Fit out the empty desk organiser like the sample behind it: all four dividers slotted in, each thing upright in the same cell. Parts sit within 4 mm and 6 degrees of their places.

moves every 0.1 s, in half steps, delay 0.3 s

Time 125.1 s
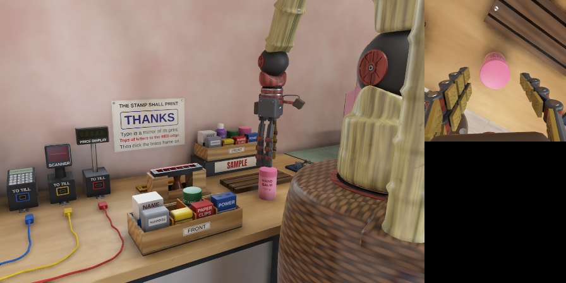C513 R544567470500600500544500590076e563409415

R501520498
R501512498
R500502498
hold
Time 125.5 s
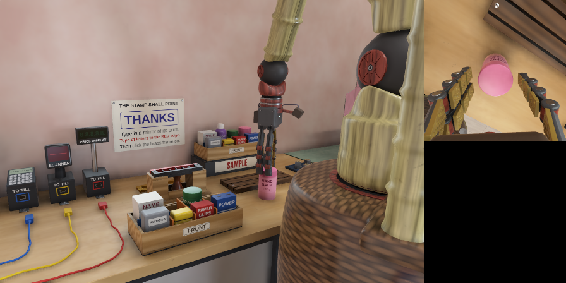C513 R544573470500600500544500590070e561412420

hold
R501496498500500500479
hold
hold
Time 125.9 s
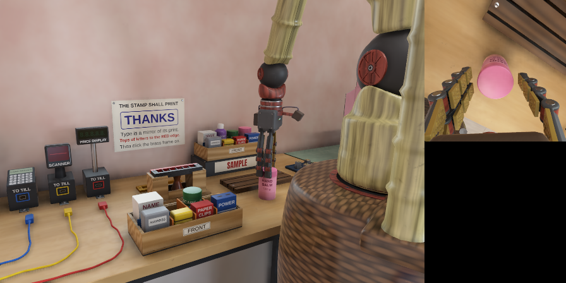C513 R544574470500600500544500590070e561413421

hold
hold
hold
hold
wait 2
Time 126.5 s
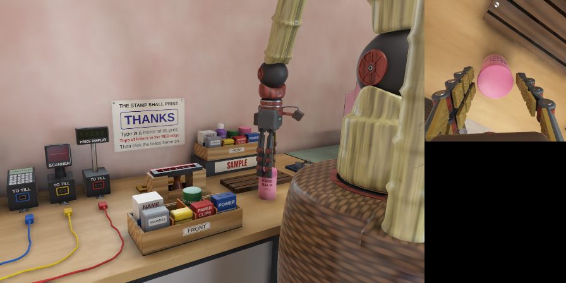C513 R544574470500600500544500590061e561413421

R500498498500500500495
R500488498
R500470498500498500500
R499442496502490500500
R496418493502478500500
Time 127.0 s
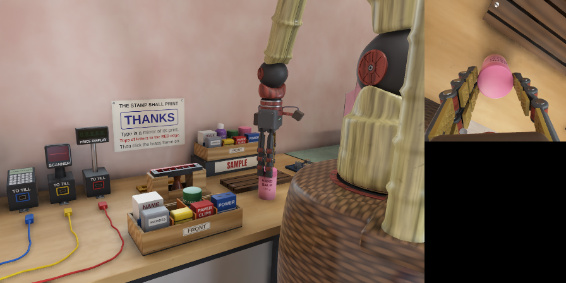C513 R544574470500600500544500590053e561413421

R486406483500466500500
R468410471500458500500
R450432455500454498500
R431466439500452498500
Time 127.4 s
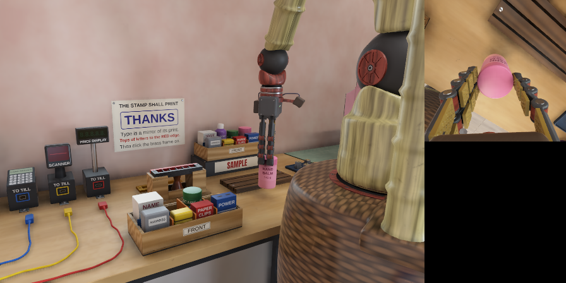C513 R543562470500600501535499594053e563408414

R421490429498450500500
R416498426499450502500
R418498427499450502500
R420498427499452502500
